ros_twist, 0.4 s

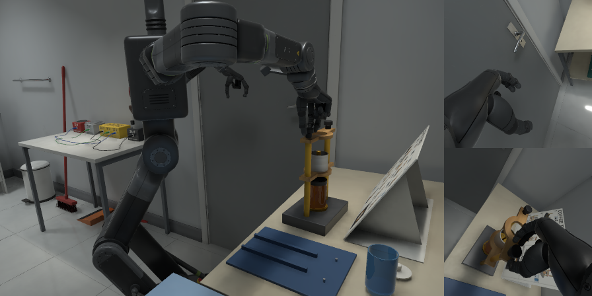R 400 -264 309, 0 0 -100, 76 64 -1, 35, tips 15 22 125, 24 71 125, 6 72 125, -10 40 66, -22 40 59. L 324 426 345, 0 0 -100, -100 -10 0, 70, tips 15 -4 124, 24 -89 126, 6 -90 126, -10 -40 66, -22 -39 59. Base. Camera 41 -1089 503, 12 96 -27, 99 -14 -5

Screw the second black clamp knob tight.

right_twist: {linear: {x: 0.000, y: 0.000, z: 0.001}, angular: {x: 0.01, y: 0.00, z: 1.28}}
right_gripper: {position: 0.034}
right_thumb: {thumb_x: 0.000, thumb_y: 0.000, thumb_z: 0.000}
right_index: {index_x: 0.000, index_y: 0.000, index_z: 0.000}
right_middle: {middle_x: 0.000, middle_y: 0.000, middle_z: 0.000}
right_ring: {ring_x: 0.000, ring_y: 0.000, ring_z: 0.000}
right_little: {little_x: 0.000, little_y: 0.000, little_z: 0.000}
left_twist: {linear: {x: 0.001, y: 0.000, z: 0.000}, angular: {x: 0.00, y: 0.00, z: 0.00}}
left_gripper: {position: 0.071}
left_thumb: {thumb_x: 0.000, thumb_y: 0.000, thumb_z: 0.000}
left_index: {index_x: 0.000, index_y: 0.000, index_z: 0.000}
left_middle: {middle_x: 0.000, middle_y: 0.000, middle_z: 0.000}
left_ring: {ring_x: 0.000, ring_y: 0.000, ring_z: 0.000}
left_little: {little_x: 0.000, little_y: 0.000, little_z: 0.000}
cmd_vel: {linear: {x: 0.000, y: 0.000}, angular: {z: 0.000}}
